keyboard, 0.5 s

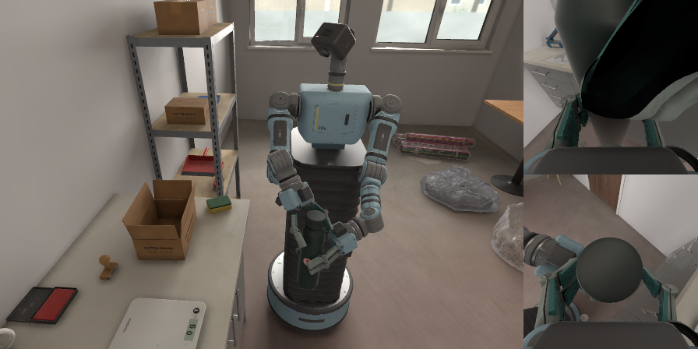R 151 592 630, 42 73 -54, -73 -8 -68, 95. L 136 673 622, -88 31 -37, -37 8 93, 61. Camera 1695, 0 53 85, 100 0 0

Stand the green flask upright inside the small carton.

R> r1 x42 L> x21
